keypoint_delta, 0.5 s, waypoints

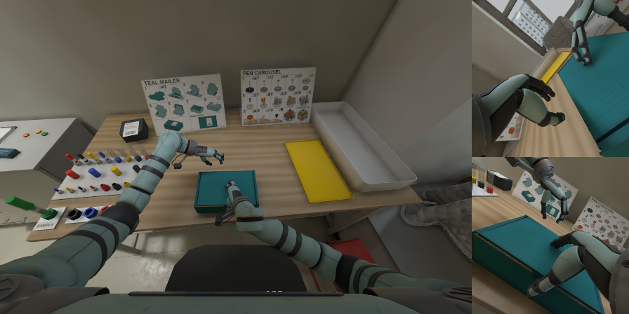R -33 582 256, -32 93 17, -3 -19 98, 81, tips 13 -11 103, 18 89 104, 4 94 104. L -89 556 407, 30 95 8, -95 30 -5, 36, tips 13 -15 104, 18 -63 105, 4 -64 105. Base. Head 0 49. Camera 664, 0 78 62, 100 0 0

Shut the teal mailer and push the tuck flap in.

R498468498518505505515501504t500500500i500500500m499494501 L475476472490501507491498542t500500500i501499500m500500500 B500500500
